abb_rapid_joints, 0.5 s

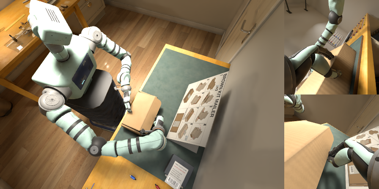R joints 68 40 -46 59 139 -89 -24, 571 -119 913, -26 24 -94, 25 95 17, 0, tips 12 38 100, 20 43 106, 3 38 104. L joints 33 23 -49 123 31 -48 23, 392 -95 921, 38 -51 -77, -31 72 -63, 48, tips 13 -8 104, 18 -67 106, 5 -70 105. Torso joints 233. Base. Camera 601 -324 1734, -18 38 -91, 96 28 -7
T_ROB_R: MoveAbsJ [67.5,39.8,-45.8,58.9,139.1,-89.4,-24.2], vmax, fine, tool0;
T_ROB_R: g_MoveTo 0.0;
T_ROB_R: Set_thumb [12.3,37.7,100.2];
T_ROB_R: Set_index [19.8,42.8,105.7];
T_ROB_R: Set_middle [3.2,38.5,104.1];
T_ROB_L: MoveAbsJ [32.7,23.3,-48.9,123.0,31.4,-47.8,23.0], vmax, fine, tool0;
T_ROB_L: g_MoveTo 47.7;
T_ROB_L: Set_thumb [12.7,-7.9,104.2];
T_ROB_L: Set_index [17.9,-66.8,105.9];
T_ROB_L: Set_middle [4.5,-69.6,104.8];
Set_torso [233.1];
Set_base [0.0,0.0,0.0];

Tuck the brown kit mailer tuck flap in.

T_ROB_R: MoveAbsJ [66.9,41.1,-45.5,62.7,138.7,-88.6,-23.0], vmax, fine, tool0;
T_ROB_R: Set_thumb [10.2,36.2,100.5];
T_ROB_R: Set_index [20.4,45.2,106.2];
T_ROB_R: Set_middle [2.9,40.6,105.1];
T_ROB_L: MoveAbsJ [33.1,23.2,-48.7,122.6,32.1,-49.0,23.6], vmax, fine, tool0;
T_ROB_L: g_MoveTo 47.0;
T_ROB_L: Set_thumb [12.8,-8.2,104.2];
T_ROB_L: Set_index [17.9,-69.9,104.9];
T_ROB_L: Set_middle [2.5,-64.6,105.8];
Set_base [0.0,-0.1,0.0];
